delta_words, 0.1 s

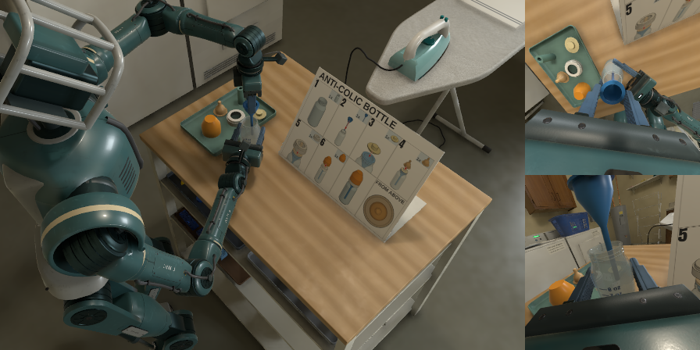R -39 1090 1002, 24 0 97, 97 0 -24, 60. L -36 972 994, -1 100 0, 12 1 -99, 42. Base. Camera 1185, 0 80 61, 100 0 0

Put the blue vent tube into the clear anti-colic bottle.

R right 0 close 10 L down 19 tipaway 0 close 4 B500500500
